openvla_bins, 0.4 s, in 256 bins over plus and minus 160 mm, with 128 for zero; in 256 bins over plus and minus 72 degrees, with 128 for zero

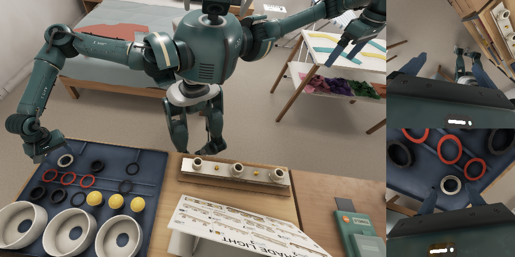R -520 110 715, -6 58 81, -79 47 -40, 68. L 507 -240 628, -7 58 81, -89 33 -32, 110. Base. Camera 736, 7 -58 -81

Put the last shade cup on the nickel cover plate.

127 129 130 128 128 128 158 128 128 128 128 128 128 255 128 128 128
